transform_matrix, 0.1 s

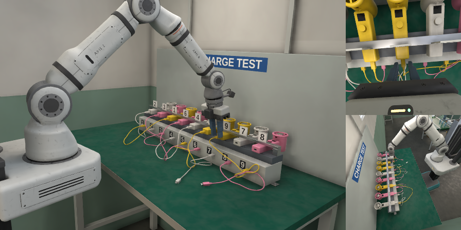R 642 -198 130, 17 -4 -98, -17 -98 1, 26. Base. Camera -308 -822 472, 72 66 -23, 68 -73 2
matrix: 0.969 -0.175 0.173 0.642 -0.171 -0.985 -0.037 -0.198 0.177 0.006 -0.984 0.130; gripper: 0.026
base: 0.000 0.000 0.000

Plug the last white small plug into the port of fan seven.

matrix: 0.946 -0.274 0.171 0.629 -0.269 -0.962 -0.051 -0.197 0.178 0.002 -0.984 0.142
